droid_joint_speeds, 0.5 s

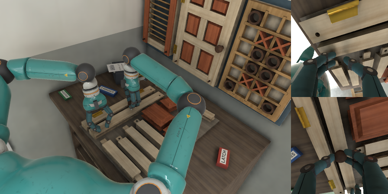R joints 125 43 -72 78 100 -99 -161, 557 -42 80, 0 -1 -100, -71 -70 1, 20, tips 0 -18 144, 12 19 146, -12 19 146. L joints 123 62 -76 114 -62 76 25, 405 35 58, -18 -28 -94, 61 -78 12, 18, tips 0 18 146, 12 -16 146, -12 -17 147. Torso joints 369. Base. Camera -155 -243 742, 75 14 -65, 24 -97 6

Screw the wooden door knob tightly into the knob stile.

[-0.03, 0.00, -0.01, 0.02, -0.02, 0.03, 0.00, 0.95, 0.000, 0.000, 0.000, 0.000, 0.000, 0.000, 0.000, 0.000, 0.000, 0.00, 0.00, 0.00, 0.00, 0.00, 0.00, 0.00, 0.83, 0.000, 0.000, 0.000, 0.000, -0.002, 0.000, 0.000, 0.000, 0.000, 0.000, 0.000, 0.000, 0.000]
